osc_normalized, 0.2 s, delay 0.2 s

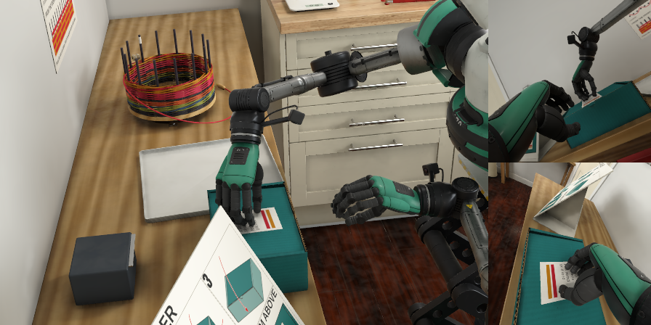R 536 9 105, -9 9 -99, 45 89 4, 31, tips 15 23 124, 21 70 125, 4 70 125, -13 70 121, -28 73 109. L 361 40 106, 82 -8 -57, -57 -3 -82, 32, tips 15 -24 125, 21 -70 126, 4 -70 125, -12 -71 121, -28 -73 109. Base. Camera 607 1091 856, -5 -86 -51, -99 9 -6

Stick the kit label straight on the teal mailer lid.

[-0.065, -0.004, -0.057, 0.000, 0.000, 0.000, 0.34, 0.000, 0.000, 0.000, 0.000, 0.000, 0.000, 0.000, 0.000, 0.000, 0.000, 0.000, 0.000, 0.000, 0.000, 0.000, 0.000, 0.004, -0.004, 0.000, 0.000, 0.000, 0.35, 0.000, 0.000, 0.000, 0.000, 0.000, 0.000, 0.000, 0.000, 0.000, 0.000, 0.000, 0.000, 0.000, 0.000, 0.000, 0.000, 0.000, 0.000]
